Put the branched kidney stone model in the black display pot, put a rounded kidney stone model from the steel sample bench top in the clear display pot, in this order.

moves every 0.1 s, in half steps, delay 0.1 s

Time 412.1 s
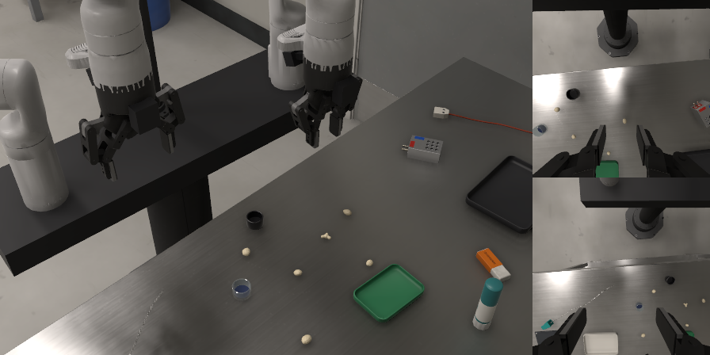C543 R448655431500600500579500562085e372579449 L517676464500600501580500560028e521587542

L501554427
L503558432
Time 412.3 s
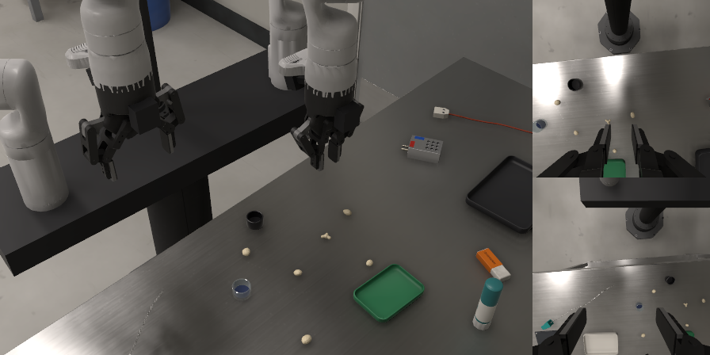C543 R448655431500600500579500562085e372579449 L517680458500600500580500560028e521590538

L502556443498502499500
L501554458
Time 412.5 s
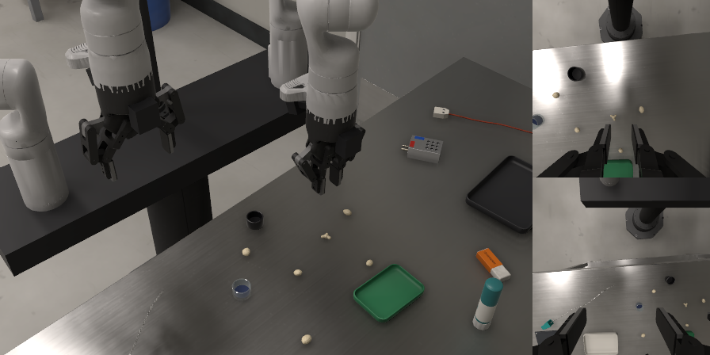C543 R448655431500600500579500562085e372579449 L517688450500600501580500560028e521601527

L501544471
L501536480499502502500
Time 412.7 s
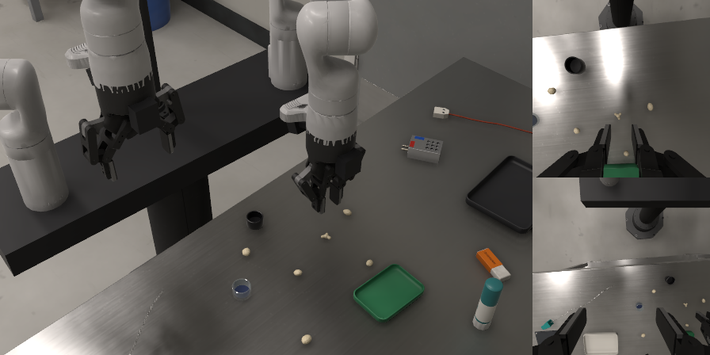C543 R448655431500600500579500562085e372579449 L517693446500600500580500559028e521605524

L499524488
L502510496498500499500
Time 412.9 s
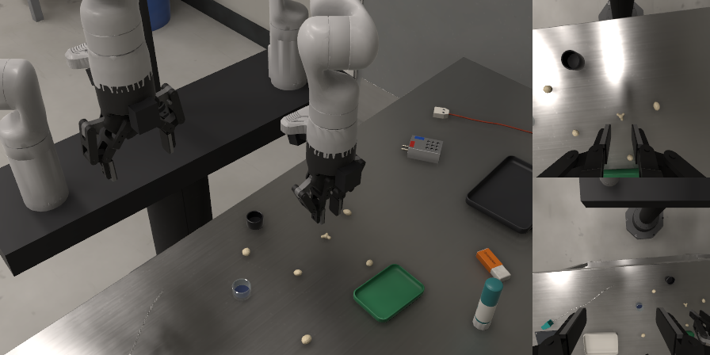C543 R448655431500600500579500562085e372579449 L517696445499600501581500559028e521607522

hold
hold
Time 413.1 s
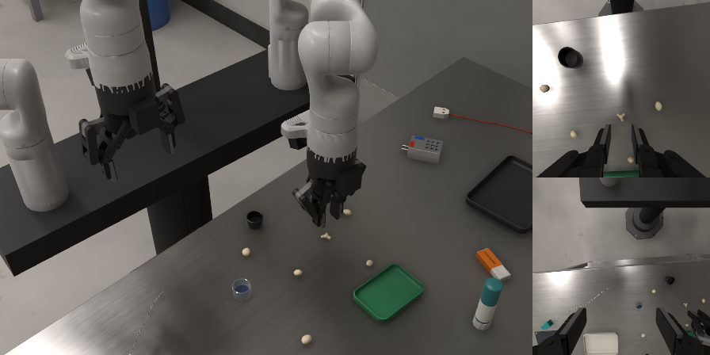C543 R448655431500600500579500562085e372579449 L517696445500600500581500559028e521606523

L500502500
L500514500500504500500
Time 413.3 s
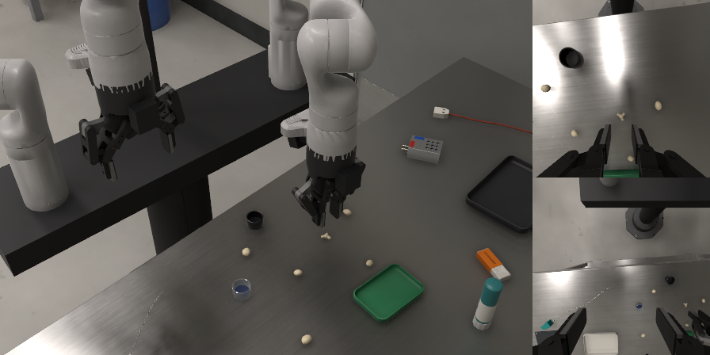C543 R448655431500600500579500562085e372579449 L517696445500600500581500559028e521606523

L498526499500506500500
L500534500500506500500
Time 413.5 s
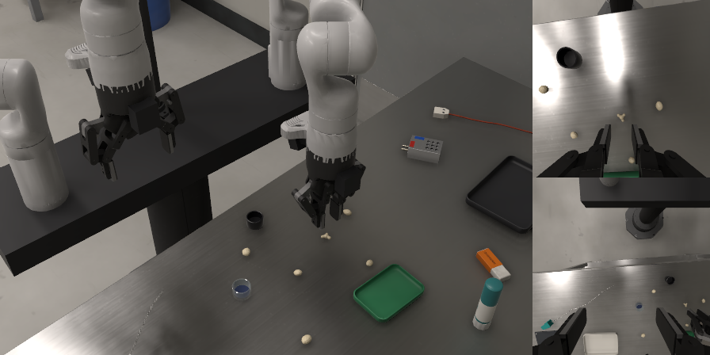C543 R448655431500600500579500562085e372579449 L517699445500600500582500557028e521607522

L500532500500508500500
L500530500500508500500
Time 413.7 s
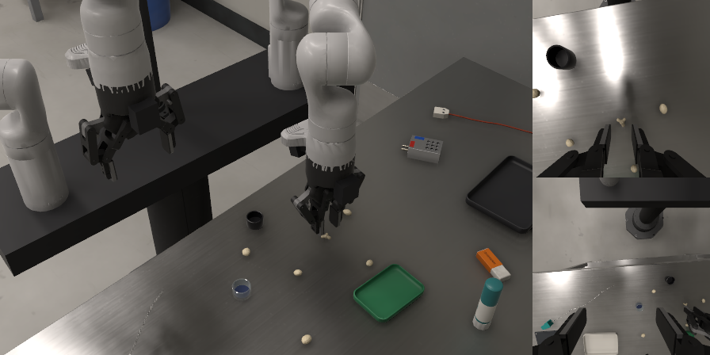C543 R448655431500600500579500562085e372579449 L517702445500600500583500555028e521607522

L497526501500506500500
L500520500
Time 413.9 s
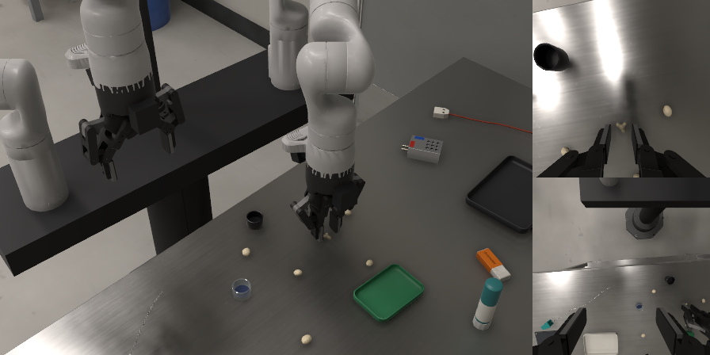C543 R448655431500600500579500562085e372579449 L517706445500600500585500552028e522608521

L500514500
L500508500
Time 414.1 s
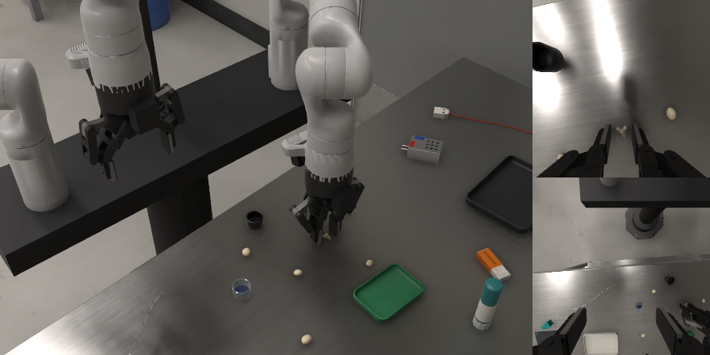C543 R448655431500600500579500562085e372579449 L517707445500600500585500552028e522609521

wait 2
L500504500500500500490
L500504500500500500490
L500504500500500500490
